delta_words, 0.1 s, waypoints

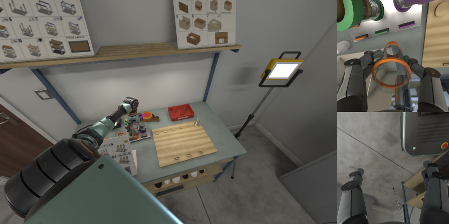R 241 1058 -225, 11 99 9, -79 4 61, 126, tips 0 -75 146, 12 74 147, -12 74 147. L -247 676 511, -5 98 -18, 100 5 0, 42, tips 0 29 145, 12 -30 146, -12 -30 146. Base. Head 35 43. Camera 1699, 0 69 73, 100 0 0

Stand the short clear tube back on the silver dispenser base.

R right 0 tipaway 0i500500500 L left 38 up 13 tipnear 1 ccw 4 tipleft 1 close 15t500477492i500519495m500520494 B500500500 E499500
